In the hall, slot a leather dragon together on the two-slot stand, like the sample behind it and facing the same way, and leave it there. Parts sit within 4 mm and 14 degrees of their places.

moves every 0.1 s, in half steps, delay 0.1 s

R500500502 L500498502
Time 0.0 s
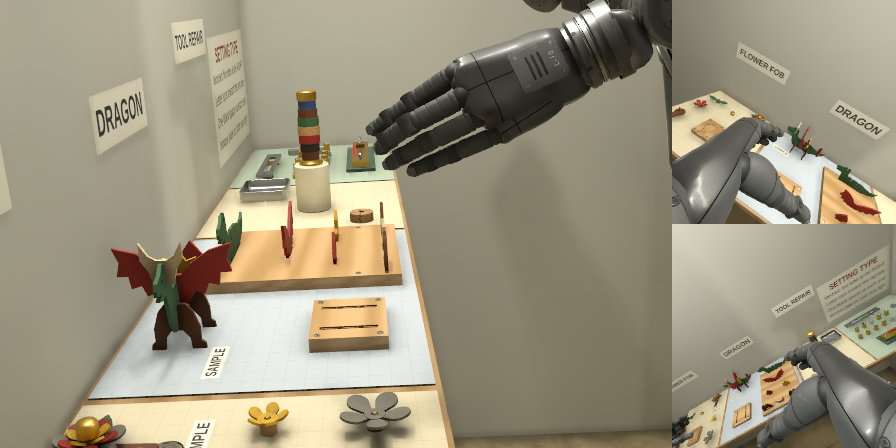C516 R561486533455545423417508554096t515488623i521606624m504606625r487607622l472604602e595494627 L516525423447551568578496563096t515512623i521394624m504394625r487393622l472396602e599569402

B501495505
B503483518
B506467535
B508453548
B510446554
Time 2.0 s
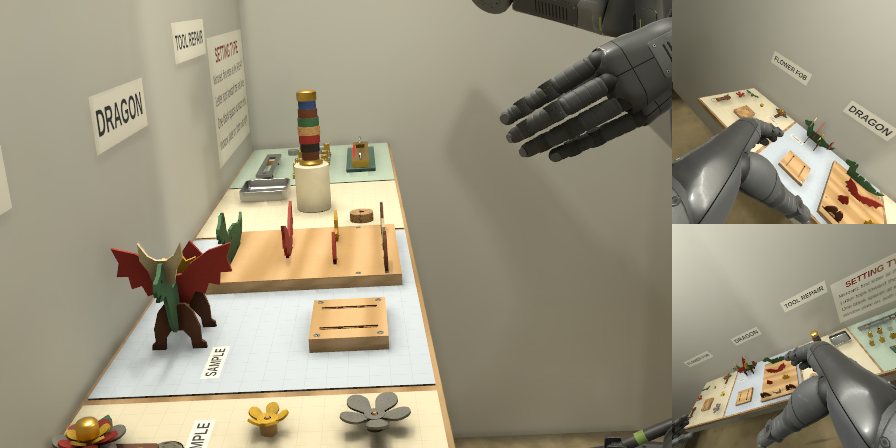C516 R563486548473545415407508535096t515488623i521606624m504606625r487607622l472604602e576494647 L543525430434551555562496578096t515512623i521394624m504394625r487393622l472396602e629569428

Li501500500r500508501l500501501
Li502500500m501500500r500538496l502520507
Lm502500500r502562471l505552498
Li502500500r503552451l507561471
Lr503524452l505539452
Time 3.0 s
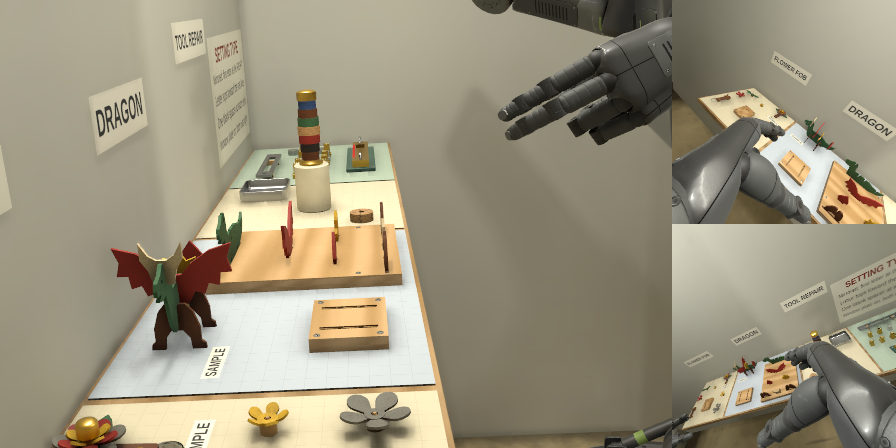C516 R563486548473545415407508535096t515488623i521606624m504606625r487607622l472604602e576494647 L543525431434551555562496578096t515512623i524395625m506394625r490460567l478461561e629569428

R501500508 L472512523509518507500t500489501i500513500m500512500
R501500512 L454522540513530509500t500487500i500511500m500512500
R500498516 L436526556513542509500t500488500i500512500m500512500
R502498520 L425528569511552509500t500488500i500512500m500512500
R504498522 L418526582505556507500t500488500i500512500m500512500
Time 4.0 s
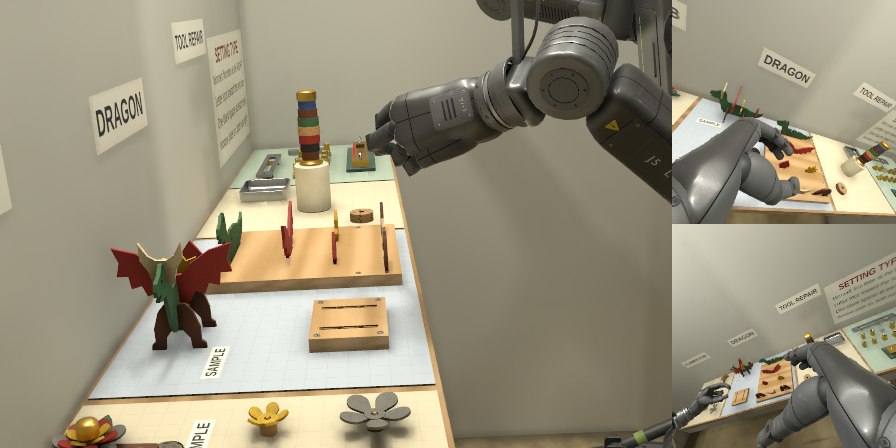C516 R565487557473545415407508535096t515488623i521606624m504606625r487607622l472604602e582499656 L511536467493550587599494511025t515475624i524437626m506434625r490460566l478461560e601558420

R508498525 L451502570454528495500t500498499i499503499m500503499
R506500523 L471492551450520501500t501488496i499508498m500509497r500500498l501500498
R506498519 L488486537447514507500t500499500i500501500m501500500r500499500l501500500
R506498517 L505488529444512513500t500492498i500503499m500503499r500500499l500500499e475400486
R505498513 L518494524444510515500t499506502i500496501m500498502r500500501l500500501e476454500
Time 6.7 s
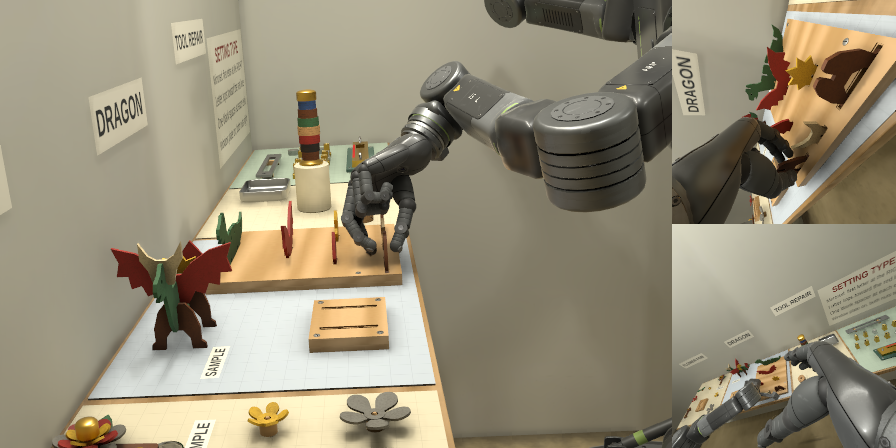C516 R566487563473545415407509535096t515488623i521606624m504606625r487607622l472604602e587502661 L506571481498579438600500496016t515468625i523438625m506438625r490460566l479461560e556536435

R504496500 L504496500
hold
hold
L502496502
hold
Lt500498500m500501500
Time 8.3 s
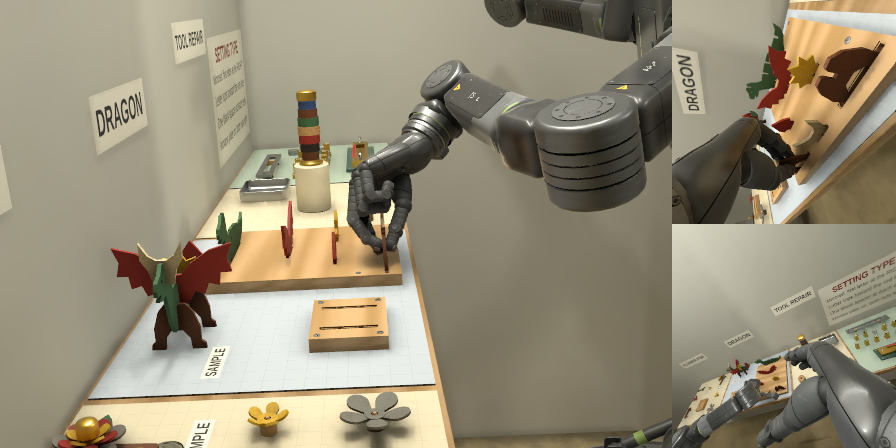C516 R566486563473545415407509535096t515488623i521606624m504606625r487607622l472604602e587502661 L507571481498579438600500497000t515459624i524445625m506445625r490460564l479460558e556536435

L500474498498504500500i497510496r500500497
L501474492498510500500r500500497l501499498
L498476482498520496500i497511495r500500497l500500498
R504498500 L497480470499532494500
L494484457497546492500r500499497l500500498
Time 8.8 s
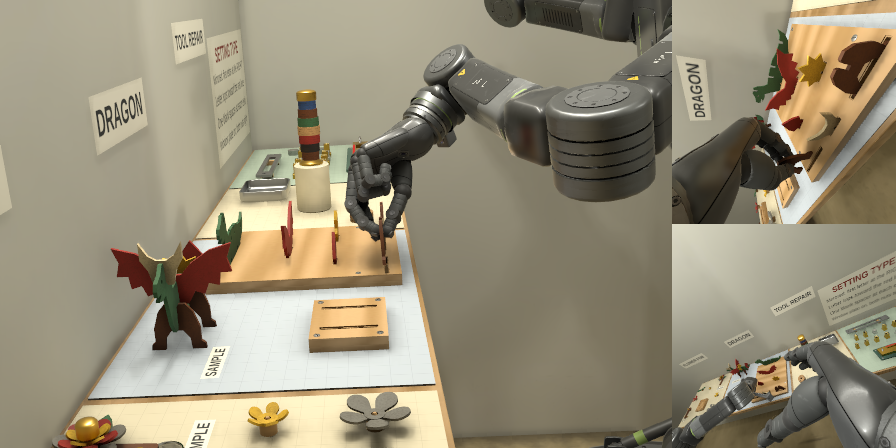C516 R566486563473545415407509535096t515488623i521606624m504606625r487607622l472604602e587502661 L506565478494578438599498487000t515459624i523445625m505445625r490460560l479460555e558533432

L493486445497556490500
L492486439495562489500
L490488437495566489500r499499498l500499498
L490490435495568487500
L490492435497566488500
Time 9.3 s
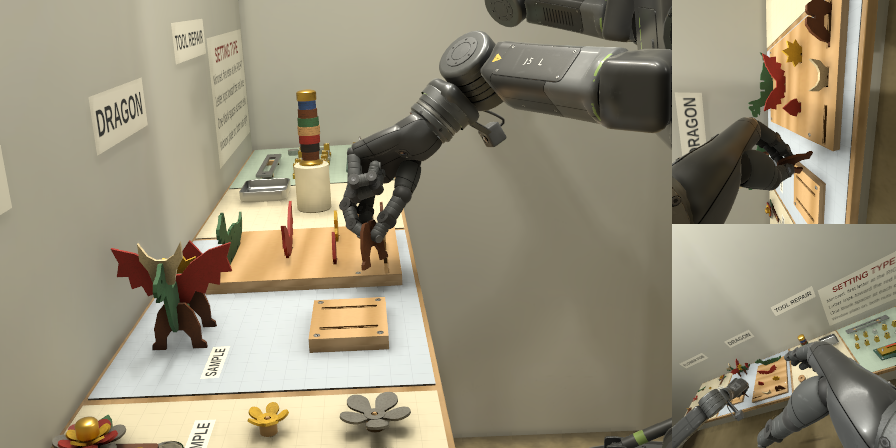C516 R567486563473545415407508535096t515488623i521606624m504606625r487607622l472604602e587502661 L502563462468577445575486435000t515459624i523445625m505445625r490459556l478459552e584519412

L488494437497564490500r500498499l500499499
L486494436497562490500
L486496436495560489500
L486496438495560489500
L488500443495558489500
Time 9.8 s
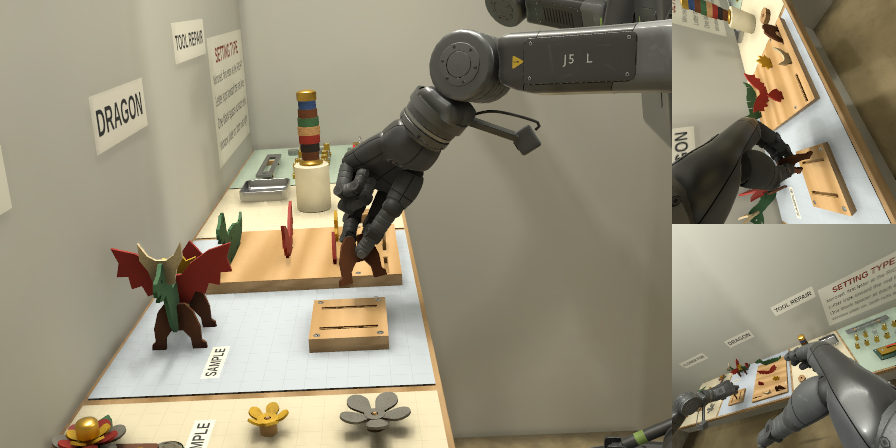C516 R567486563473545415407508535096t515488623i521606624m504606625r487607622l472604602e587502661 L499562446451580465530477407000t515459624i523445625m505445625r490457556l478458551e596512408

L489500453497552492500
L490502463499546494500
L493504471498536496500
L496508480498524496500
L499512490
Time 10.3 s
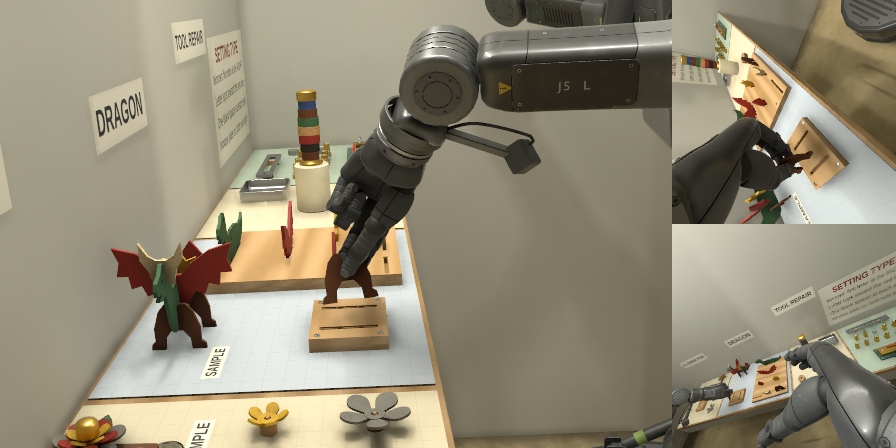C516 R567486563473545415407508535096t515488623i521606624m504606625r487607622l472604602e588502661 L496563437446582482496476403000t515459624i523445625m505445625r490457556l478458551e593514409

L500512496498504500500
hold
L502500502498500500500
hold
hold
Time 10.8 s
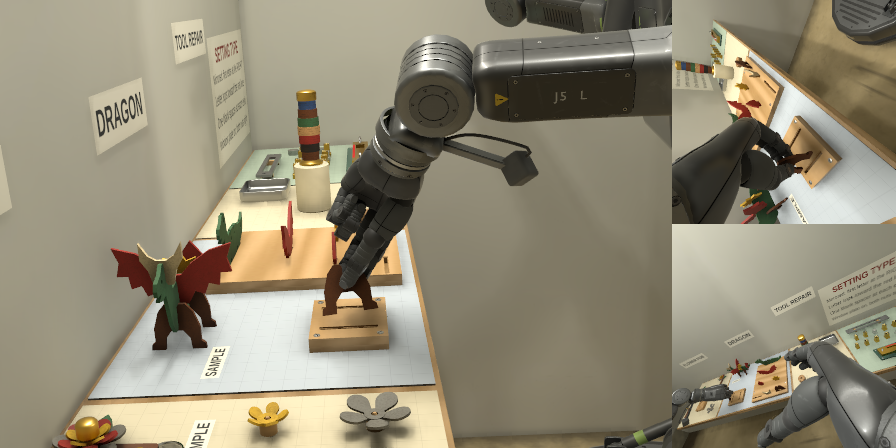C516 R567486563473545415407508535096t515488623i521606624m504606625r487607622l472604602e588502661 L496566436446582482493475404000t515459624i523445625m505445625r490457556l478458551e592514409

hold
hold
L500496502
Lt502479491
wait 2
L502500502
L502504500496502500500
L502506496494504497500
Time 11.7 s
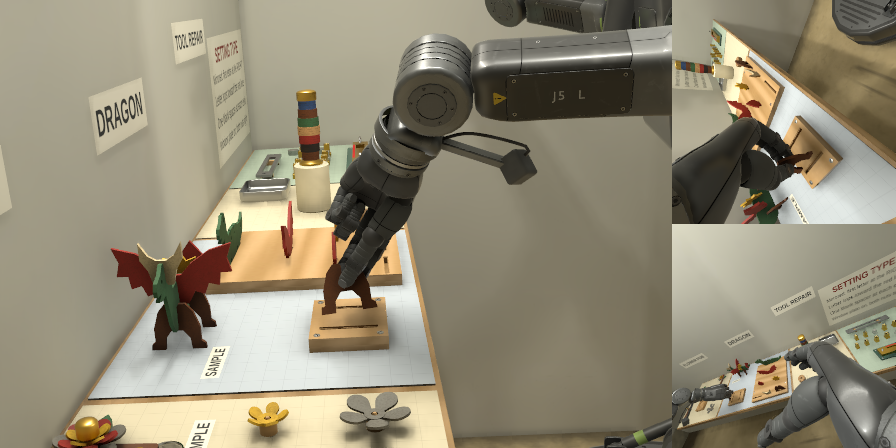C516 R567486563473545415407508535096t515488623i521606624m504606625r487607622l472604602e588502661 L496566436446582482493474404000t514459624i523445625m505445625r490457556l478458551e592515409

L500508496492504497500
L500508496494504499500
L502508498
L502510498
L502508500498502500500
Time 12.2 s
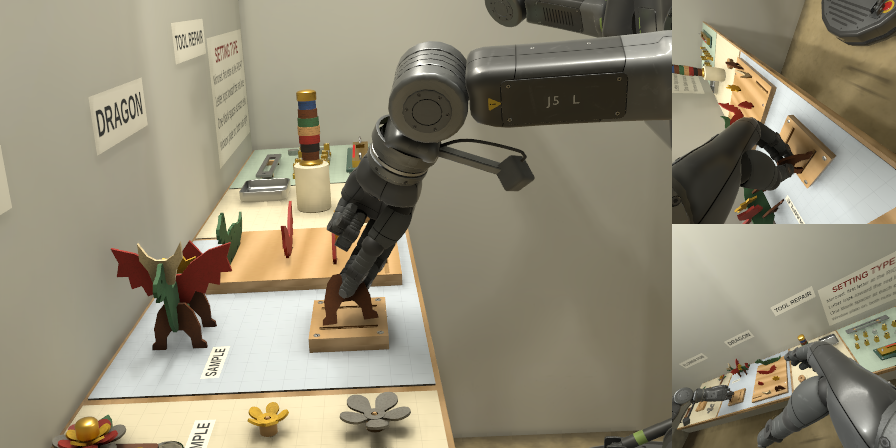C516 R567486563473545415407508535096t515488623i521606624m504606625r487607622l472604602e588502661 L496568435447582480489470405000t514459624i523445625m505445625r490457556l478458551e591515409

L500504502498504498500
L498500502500504498500
L494500501
L492500501500502502500
L494500503500500504500
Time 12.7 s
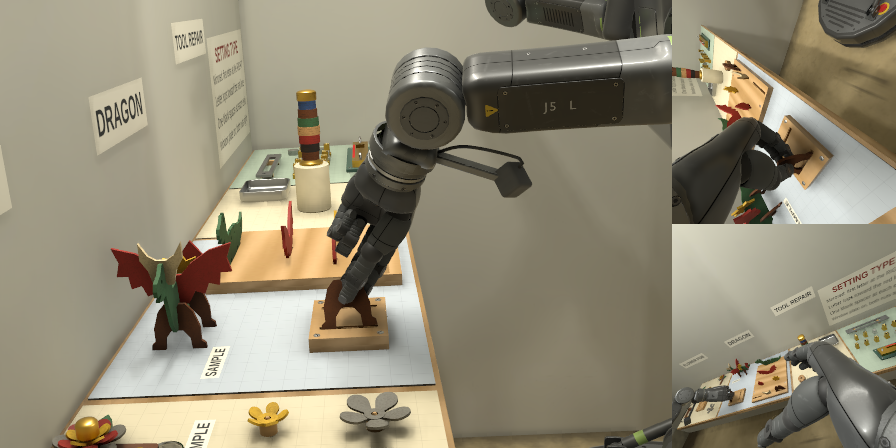C516 R567486563473545415407508535096t515488623i521606624m504606625r487607622l472604602e587502661 L495570435447583481487470405000t514459624i523445625m505445625r490457556l478458551e589516410

L498502502499500508500
L502504500501498512500
L504504502503498514500
L504504502503494510500
L502504502510494505500
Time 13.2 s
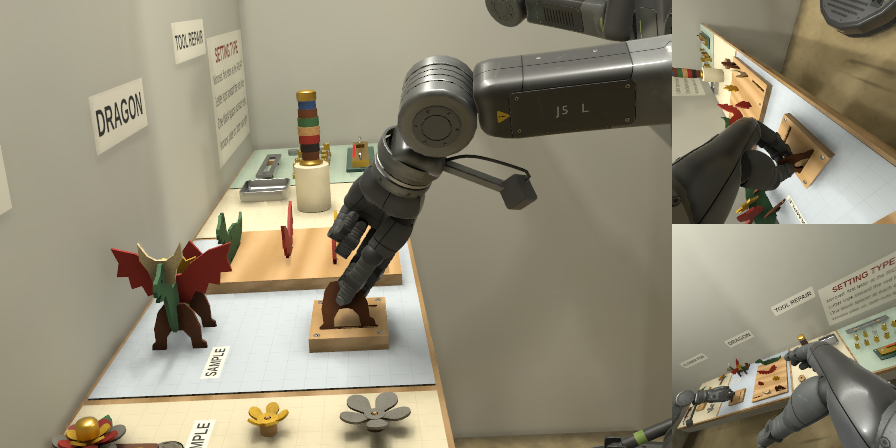C516 R567486563473545415407508535096t515488623i521606624m504606625r487607622l472604602e587502661 L495570435440578481491470405000t515459624i523445625m505445625r490457556l478458551e594514409

L500502498518496502500
L501502492526500503500
L501502488530500501500
L501504486532500499500
L501504486532500499500
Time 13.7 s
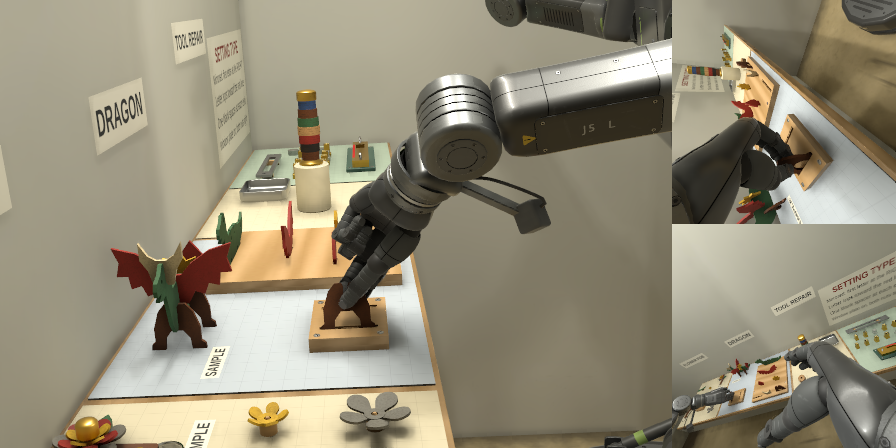C516 R567486563473545415407508535096t515488623i521606624m504606625r487607622l472604602e587502661 L496571434439579495493488401000t514459624i523445625m505445625r490457556l478458551e595513408

L501500488526500499500
L501498494514500499500
hold
L502498502
hold
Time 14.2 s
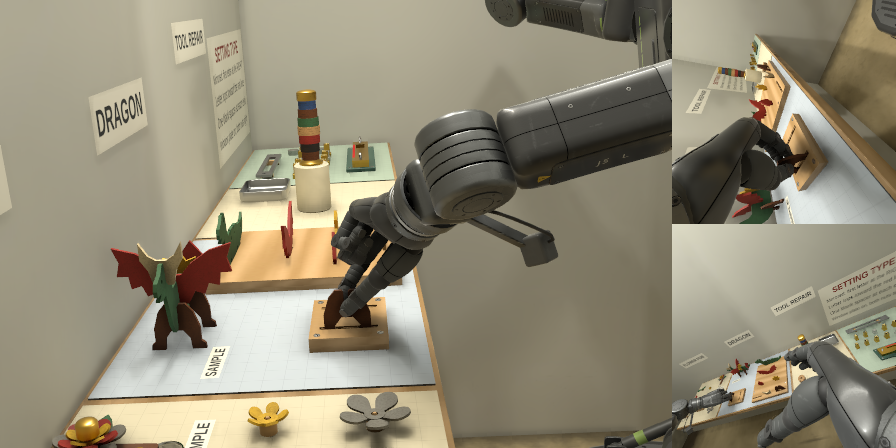C516 R567486563473545415407508535096t515488623i521606624m504606625r487607622l472604602e588502661 L496571432440580507493504400000t514459624i523445625m505445625r490457556l478458551e594514409

Lt502483494i499509497m500508497
Lt501493498i500503499m500503499
L500498502500500502500t500501500i499500500m500499500
Li499499500
L500498500500500500500t500501500i500498500m500498500
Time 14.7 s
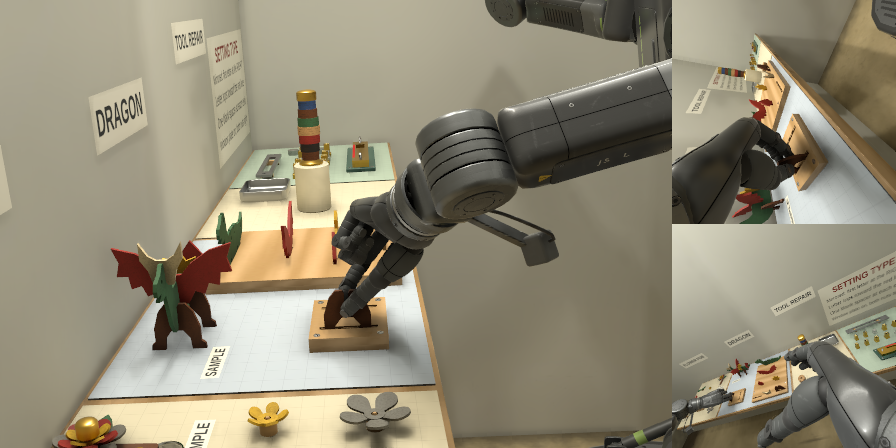C516 R567486563473545415407508535096t515488623i521606624m504606625r487607622l472604602e588502661 L496571432439579507493503400002t514460625i523444626m506444626r490457556l478458551e594514408

Lt500502500i500498500m500498500
Lt500506500i500495500m500495500r500501501l500500501
L502494502t500508500i500494500m500495500r500502504l500502504
L502488504i501496500l500501503
L502476504t501503500i501499500r500501507l500501504
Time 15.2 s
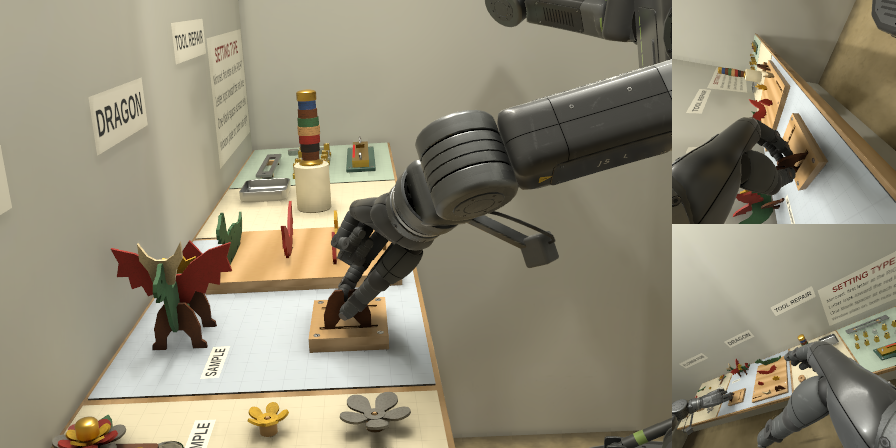C516 R567486563473545415407508535096t515488623i521606624m504606625r487607622l472604602e588502661 L496571432439579507493504400012t514466625i523439625m506439625r490458557l478459552e594514409

L502466504m501500500r500501505l500500503
L503456512500492500500r500500504l500500503
L503454528500480500500r500500502l501500502
L507458553498468498500r500500502e537486492
L513464576498458498500l501501502e535482495
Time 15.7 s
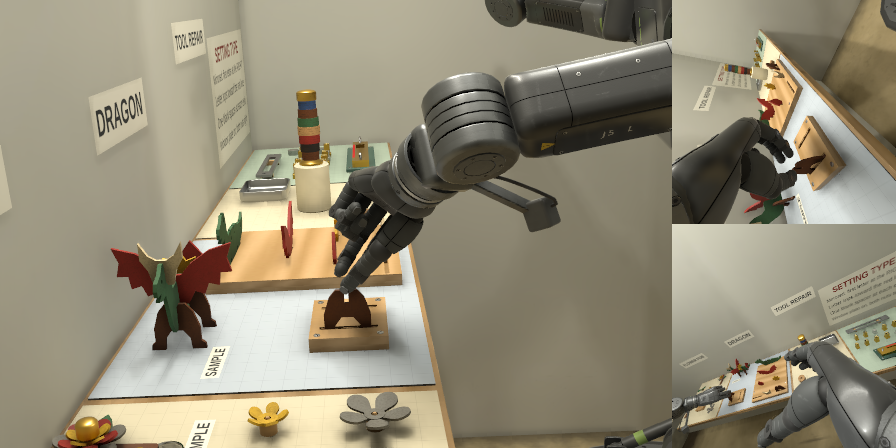C516 R567486563473545415407508535096t515488623i521606624m504606625r487607622l472604602e588502661 L496562436439580501502503400016t515469625i524438625m507438625r490459565l478460557e599511407

L512470586498456500500e528476497
L512482580500460500500e512480499
L509490571500464500500
L509492569500466500500
L509494571500466500500
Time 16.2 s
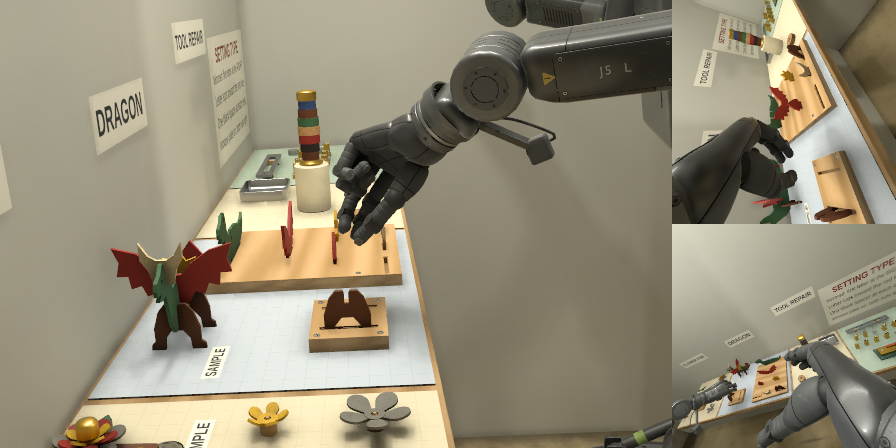C516 R567486563473545415407508535096t515488623i521606624m504606625r487607622l472604602e587502661 L499557454443580479536501407016t515469625i524438625m507438625r490460566l479461559e601508407

L511494575500462500500
L508496579500458500500
L506496583500456502500
L509500595500450500500e381580549
L510502607498442500500e347576579
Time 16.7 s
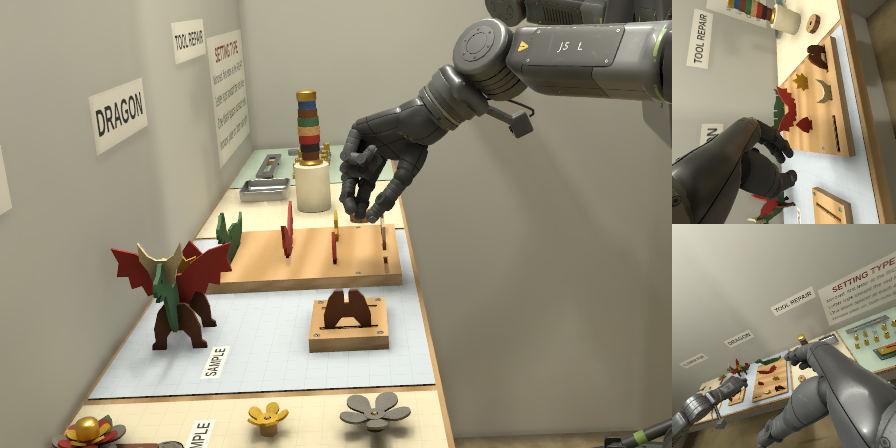C516 R567486563473545415407508535096t515488623i521606624m504606625r487607622l472604602e587502661 L501557471453580463563501422016t515469625i524438625m507438625r490460566l479461559e589517410

L511506618498438500500e328554616
L512510622496436500500e329536648
L513512610496442500500e361528651
L511512588496454500500e403514631
L511514573498462498500e427460607
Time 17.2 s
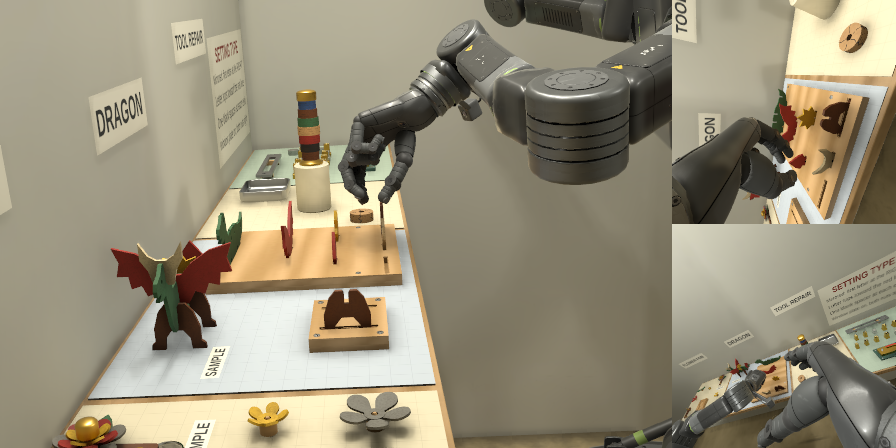C516 R566486563473545415407509535096t515488623i521606624m504606625r487607622l472604602e587502661 L505559498477580444593501463016t515469625i524438625m507438625r490460566l479461559e550530439

L510516565498464498500e438410600
L508518563498462500500e448398603
L507528551498470500500e465430589
L505532533500482500500e482464559
L503532512502492500500e493486529
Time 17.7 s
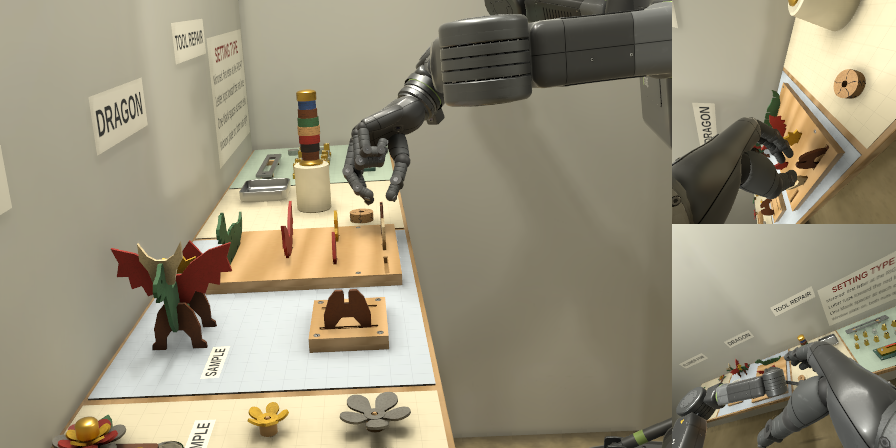C516 R567486564473545415407509535096t515488623i521606624m504606625r487607622l472604602e587502661 L507564515496578438600500494016t515469625i524438625m507438625r490460566l479461559e535515465

L502530502e497496514
L502522498e498500504
hold
hold
L502498500500500500500
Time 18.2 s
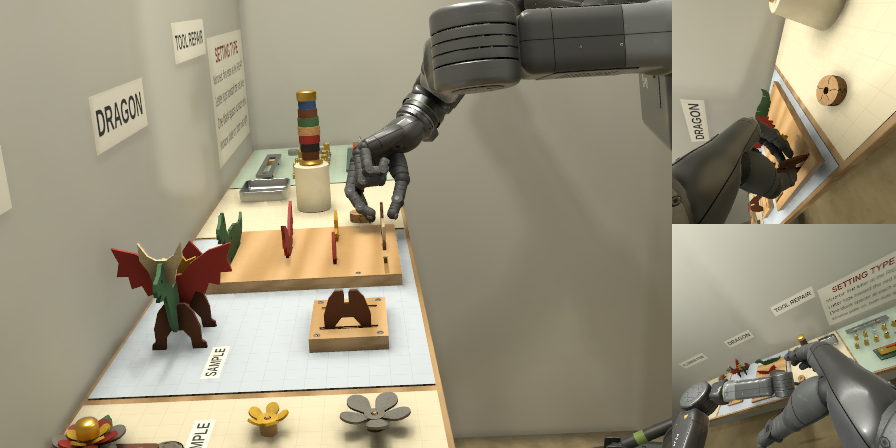C516 R566486563473545415407509535096t515488623i521606624m504606625r487607622l472604602e587502661 L508571517499579438600500497016t515469625i524438625m507438625r490460566l479461559e534513469

hold
L502498498t500496500i500504500m500504500
Lt500494500i500505500m500505500e500492500
L500498496t500494500i500505500m500506500
Lt500494500i500506500m500506500
Lt500495500i500506500m500506500
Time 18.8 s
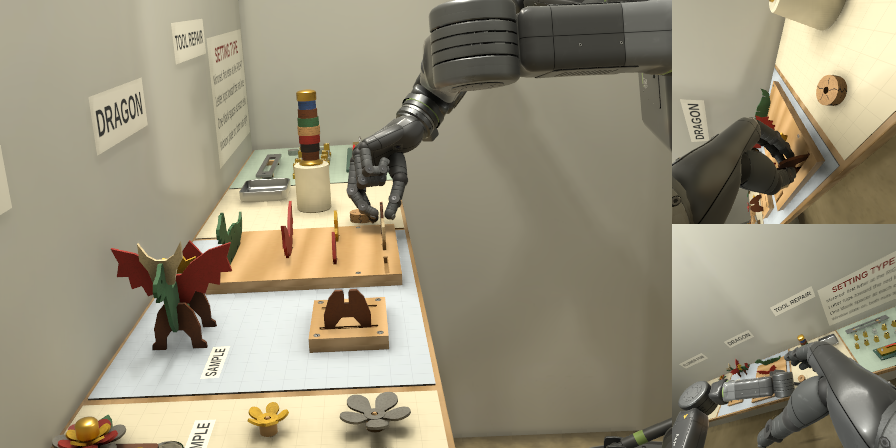C516 R566486563473545415407509535096t515488623i521606624m504606625r487607622l472604602e587502661 L508571517499579438600500497006t515464625i524442626m507443626r490460566l479461559e534512469

Li500506500m500505500
Lt501491496i499503498m499504497r500500499
Lt502482492i498506496m499506495r500500497l500500497
L502494500t503476489i497508495m499509494
L502478500500502500500t502479491i498509496r500500497l501500497e502482500
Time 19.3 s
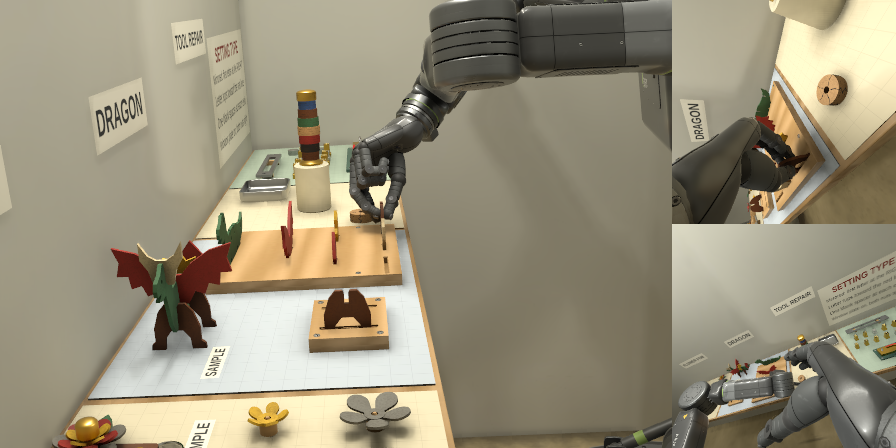C516 R566486563473545415407509535096t515488623i521606624m504606625r487607622l472604602e587502661 L508571516499579438600500497000t515460624i524446625m506446625r490460564l479461557e534512469

L502458498500508500500i498510496r500500497l501499498
L501436488498522496500l501499498
L502426476497538494500r500500497l500500498
L496428455497550492500
L493440433495556489500r500499497l500500498
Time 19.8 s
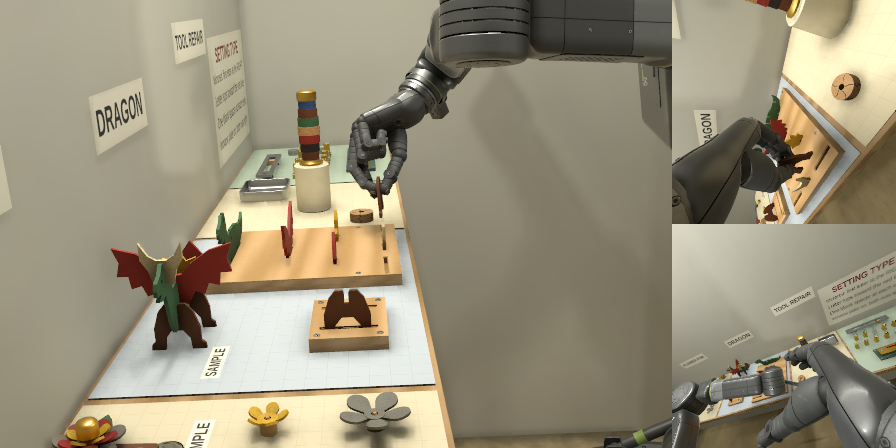C516 R567486564473545415407509535096t515488623i521606624m504606625r487607622l472604602e587502661 L507558514489578438598497478000t515460624i524446625m507446625r490460560l479460554e539502458

L489456408495560489500e584484358
L488472394495564489500e609502348
L487490388495566487500r499499498l500499499
L487502388495566487500
L487514392495564487500
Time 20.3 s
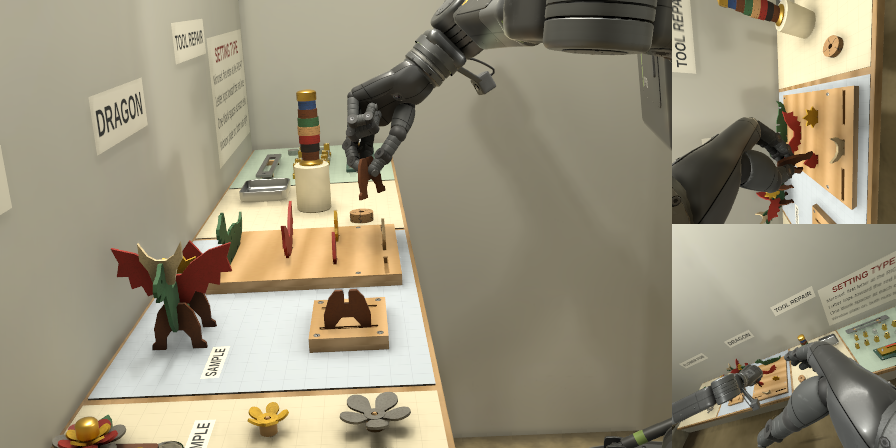C516 R567486563473545415407508535096t515488623i521606624m504606625r487607622l472604602e587502661 L503550492467578446575487435000t515460624i524446625m507446625r490459557l479459552e560502428

L486518396495562489500
L486522402495560489500
L485526404495560489500
L485528410495556491500
L486530418495552493500
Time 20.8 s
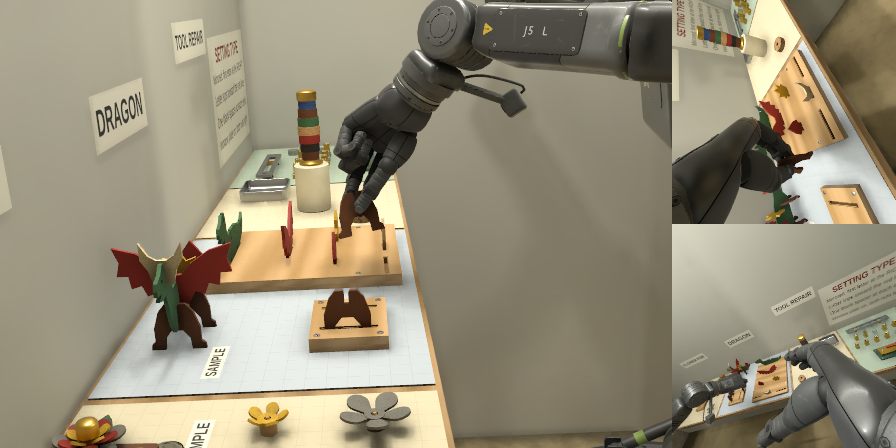C516 R567486563473545415407508535096t515488623i521606624m504606625r487607622l472604602e587502661 L499556467451580466530478407000t515460624i524446625m507446625r490458556l478459551e586512411

L489528433497546494500
L491526449496536496500
L495524467498524496500
L498522484498512498500
L501514494
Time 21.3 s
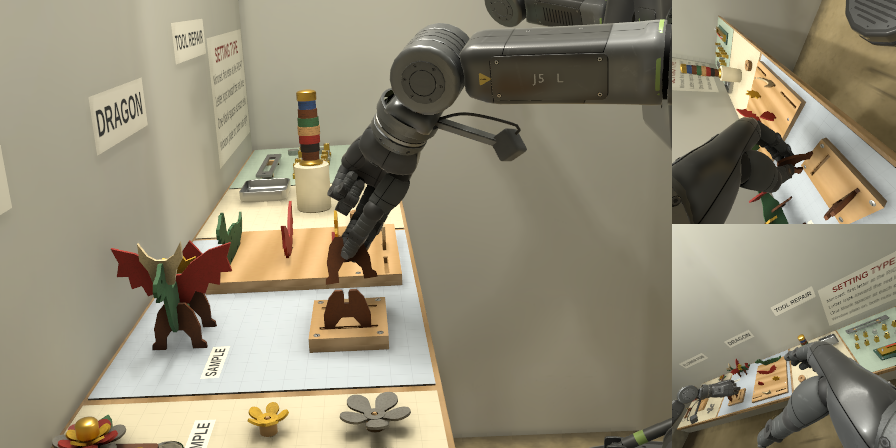C516 R567486563473545415407508535096t515488623i521606624m504606625r487607622l472604602e587502661 L496563451446582482495475403000t515460624i524446625m507446625r490458556l478459551e589514410

hold
hold
hold
L500498500498500500500
L500502498496502500500
L502506496494504499500
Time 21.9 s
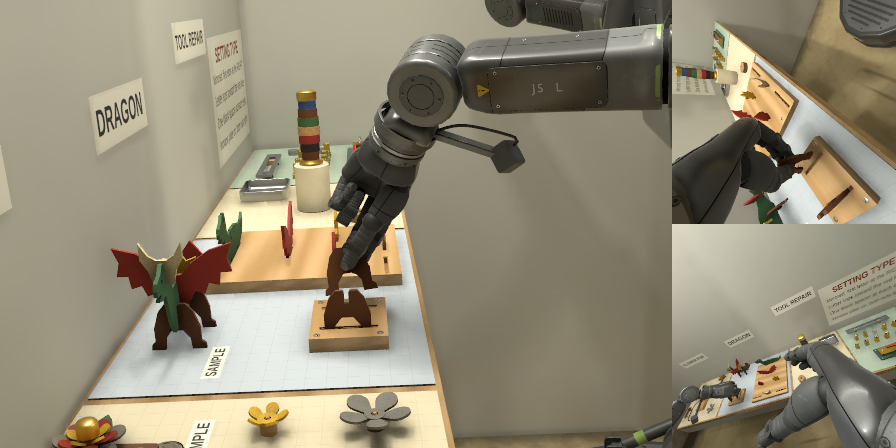C516 R567486563473545415407508535096t515488623i521606624m504606625r487607622l472604602e587502661 L496566450446582482493474404000t515460624i524446625m507446625r490458556l478459551e589514410

L502508496492504499500
L502508496494504501500
L502510498496502502500
L502510500
L502508502500502500500
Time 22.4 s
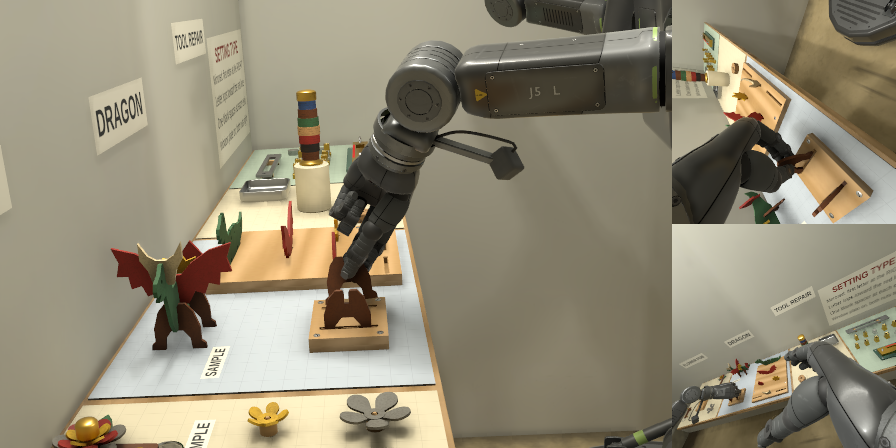C516 R567486563473545415407508535096t515488623i521606624m504606625r487607622l472604602e587502661 L496568448445581480490470405000t515460624i524446625m507446625r490458556l478459551e589514410

L500502502500504498500
L498500502500504498500
L494500501t503481492m498511494r500499499l500499499
L494500501500502502500
L494498501500500504500
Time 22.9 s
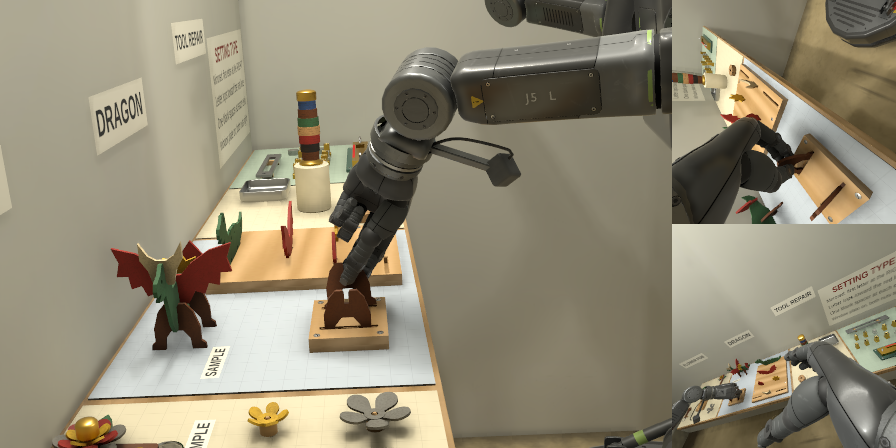C516 R567486563473545415407508535096t515488623i521606624m504606625r487607622l472604602e587502661 L495570449446582481488470405000t515460624i524446625m505446625r490458556l478458551e587514411

L498500502499500508500
L502504500501498512500
L504504500501498514500
L504504502503494510500
L502502502509494507500
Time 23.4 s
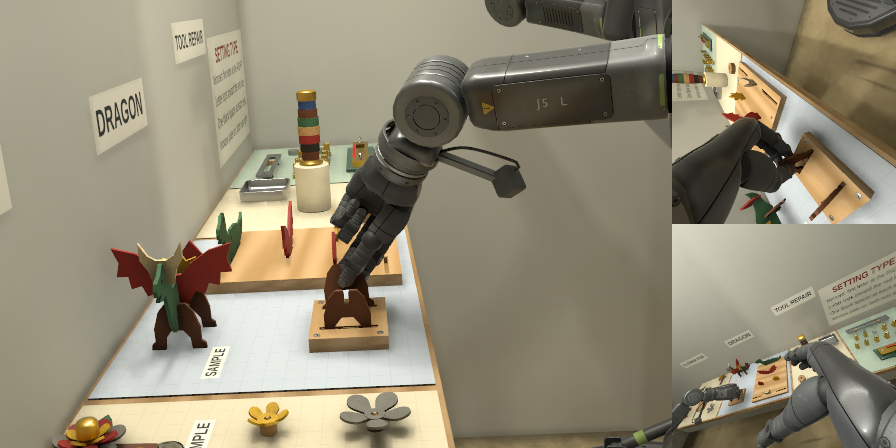C516 R567486563473545415407508535096t515488623i521606624m504606625r487607622l472604602e587502661 L495570449440578481491470405000t515460624i524446625m505446625r490457555l478458550e590515410

L500500496518496504500
L501500492524500502500
L503502490530500499500
L503502486532500499500
L503502486530500499500
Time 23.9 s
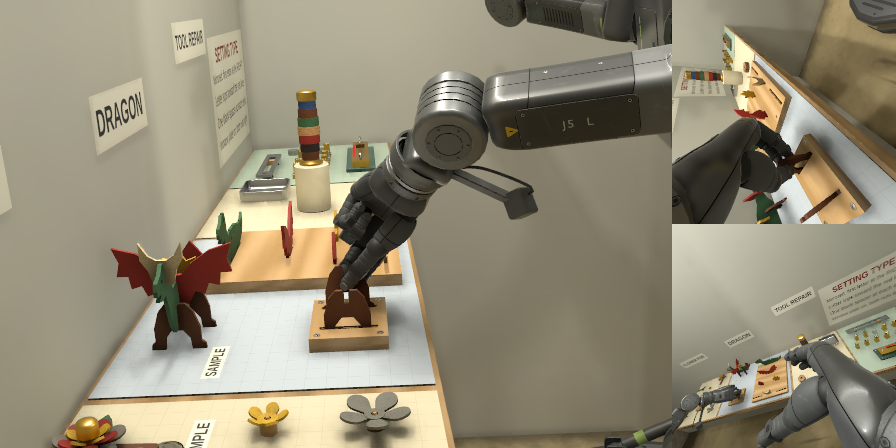C516 R567486563473545415407508535096t515488623i521606624m504606625r487607622l472604602e587502661 L496571447439579495494488401000t515460624i523446625m505446625r490457555l478458550e595516408

L501500488526500501500
L501498494516500500500t502481492m501510495
L502498500506500501500
L502498502
hold
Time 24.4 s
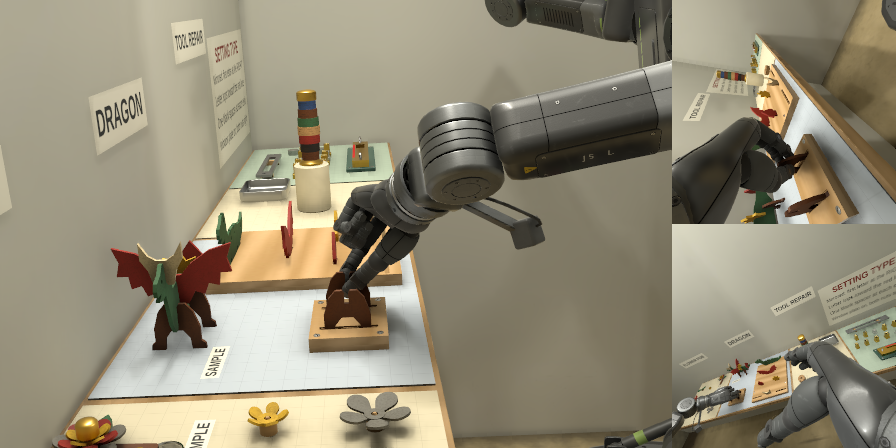C516 R567486563473545415407508535096t515488623i521606624m504606625r487607622l472604602e587502661 L496571446438579507494504400000t515460624i524446625m507447625r490457555l478458550e595516408

Lt501482493i498509496m499508496
Lt500492497i499504498m499504498
Lt500501500i500499500m500499500
Lt500501500
Lt500501500i500499500m500498500
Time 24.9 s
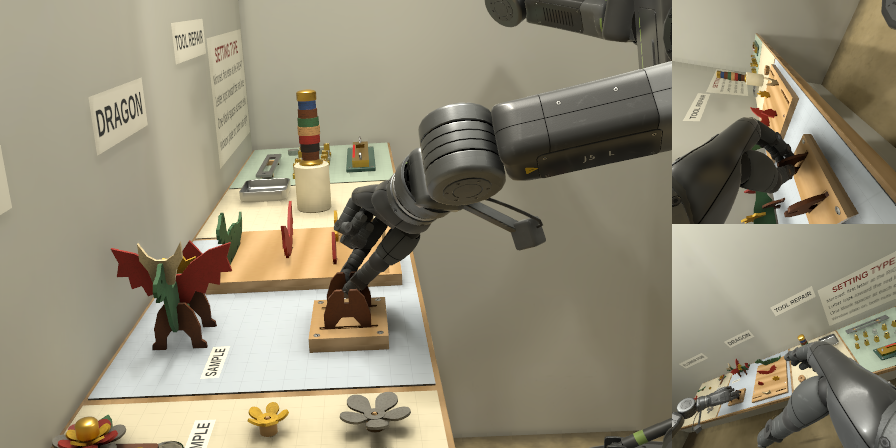C516 R567486563473545415407508535096t515488623i521606624m504606625r487607622l472604602e587502661 L496571446438579507494504400002t515462624i524445625m507445625r490457555l478458550e595516408

Lt500502500i500498500m500498500
Lt500504500i500496500m500496500
L502494502t500506500i500494500m500494500r500501504l500502503
L502490502l500501503
L500480502r500502507l501502506
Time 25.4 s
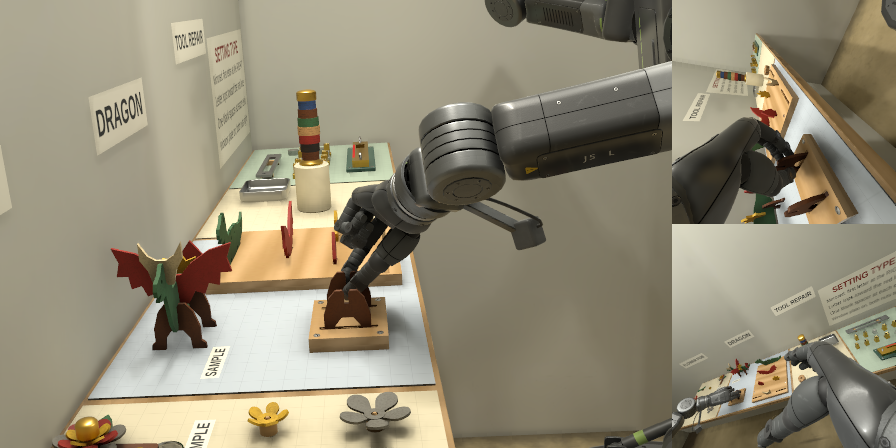C516 R567486563473545415407508535096t515488623i521606624m504606625r487607622l472604602e587502661 L496571446438579507494504400012t515467624i524439625m507440625r490458558l478459552e596516408

L500468502r500501504l501501503
L495456510500490500500l501502503
L488448521500478498500r500500502l501501503
L476448538500464498500
L466454555500456498500r500500502
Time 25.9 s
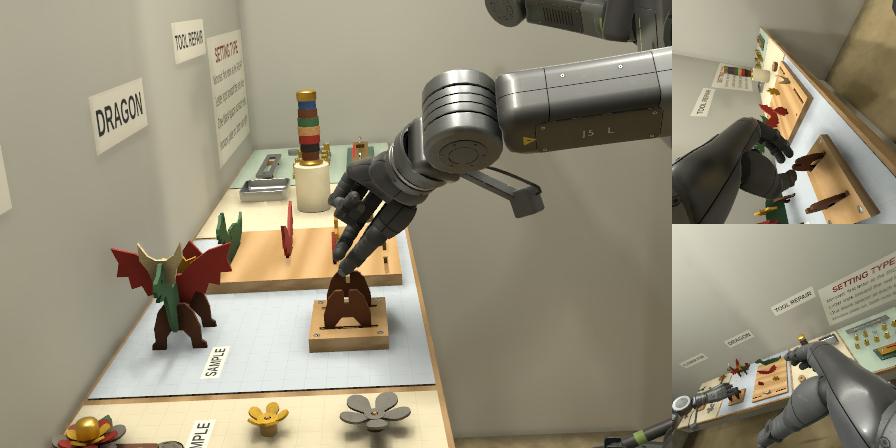C516 R567486563473545415407508535096t515488623i521606624m504606625r487607622l472604602e587502661 L494562448439579500504504400016t515468624i524438625m507438625r490460564l479461558e596515408

L459460564500452498500r500500502
L455468568500450498500l500500501
L453476568500450498500e434482520
L451480572500450498500e419474530
L449484573500448498500e405474545
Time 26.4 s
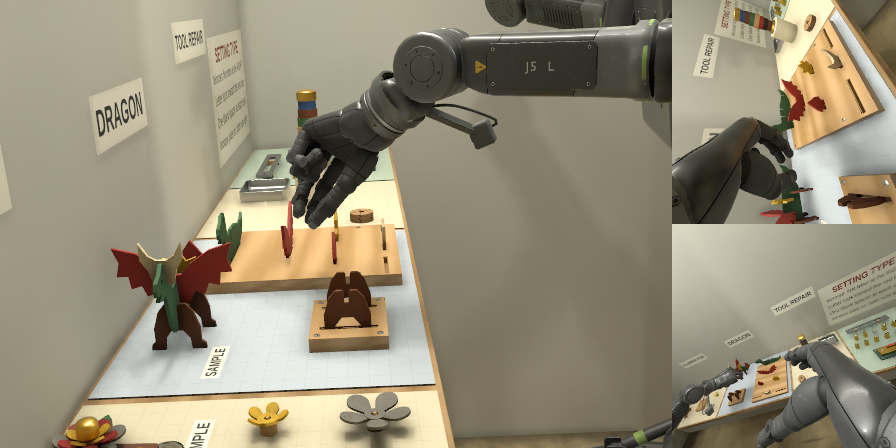C516 R567486563473545415407508535096t515488623i521606624m504606625r487607622l472604602e588502661 L483554463446580475545503411016t515468624i524438625m507438625r490460566l479461560e582512413

L444490579500444498500e394482558
L437496586500438498500
L431502592500432498500
L428512593500430500500
L433524590498432498500
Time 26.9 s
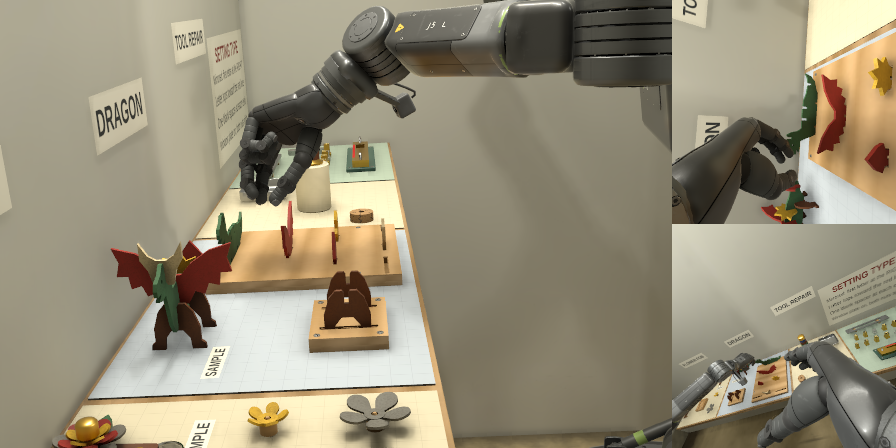C516 R566486563473545415407509535096t515488623i521606624m504606625r487607622l472604602e587502661 L468553483467582453583502445016t515468624i524438625m507438625r490460566l479461560e551507436

L442538579498436498500
L454548564498442498500
L470556541498452498500
L482556522500464500500e474526584
L493548507500478500500
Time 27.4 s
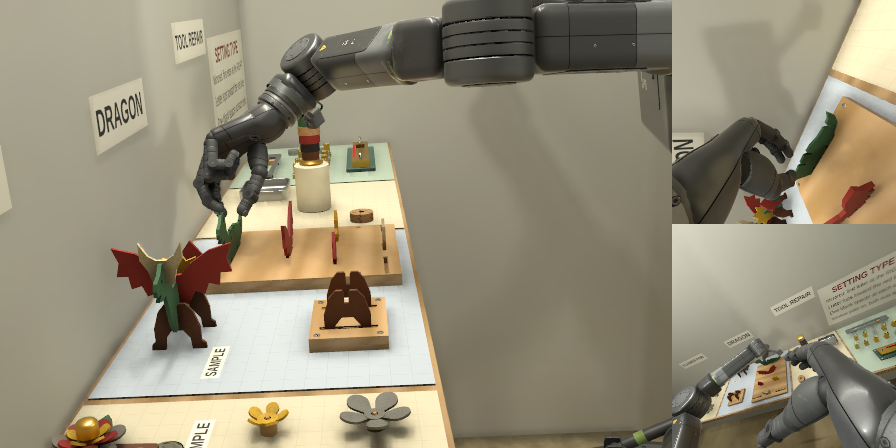C516 R566486564473545415407509535096t515488623i521606624m504606625r487607622l472604602e587502661 L456564500495582443600500491016t515468624i524438625m507438625r490460566l479461560e535513467

L500534500
hold
L502506498
hold
hold
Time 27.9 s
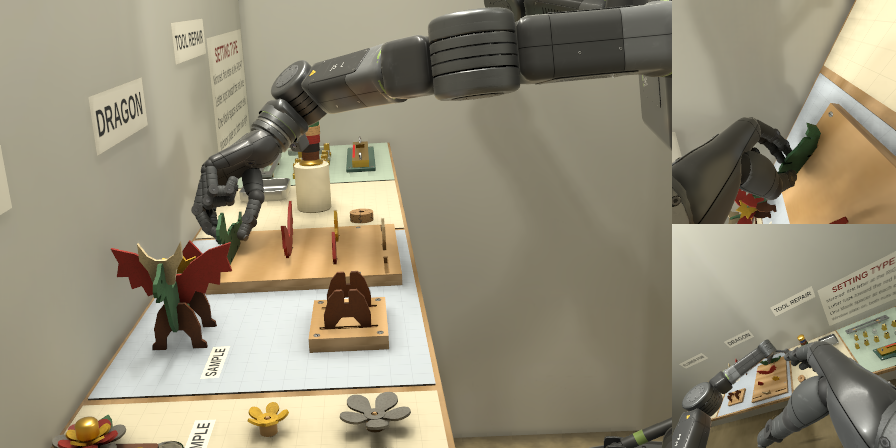C516 R566486563473545415407508535096t515488623i521606624m504606625r487607622l472604602e587502661 L456571500498582442600500497016t515468624i524438625m507438625r490460566l479461560e534515470

hold
hold
hold
L502496496
hold
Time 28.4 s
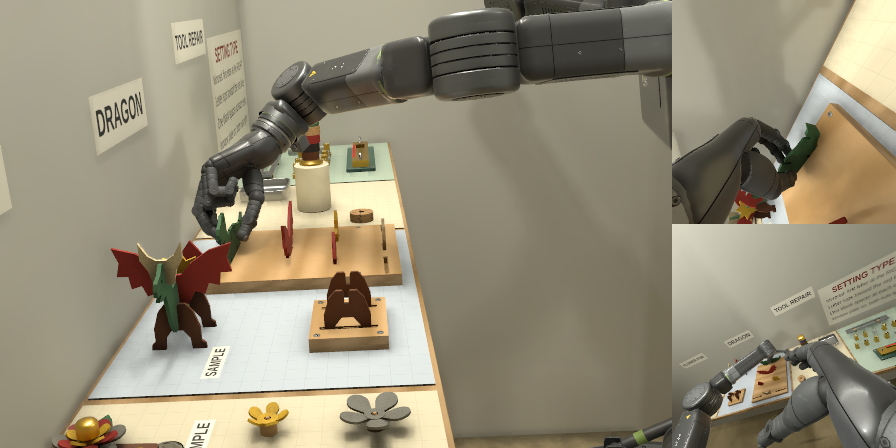C516 R566486563473545415407509535096t515488623i521606624m504606625r487607622l472604602e587502661 L456571500498582442600500497016t515468624i524438625m507438625r490460566l479461560e534515470

hold
hold
hold
hold
hold
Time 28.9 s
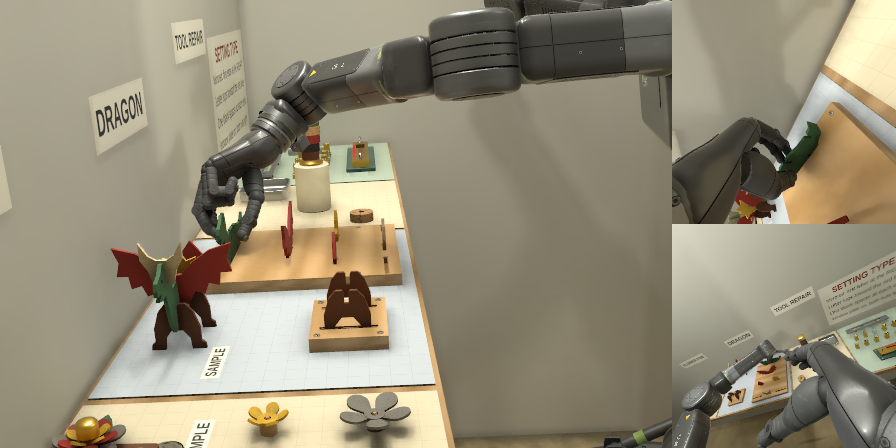C516 R566486563473545415407509535096t515488623i521606624m504606625r487607622l472604602e587502661 L456571500498582442600500497016t515468624i524438625m507438625r490460566l479461560e534515469

hold
hold
hold
hold
Lt500496500i500504500m500504500
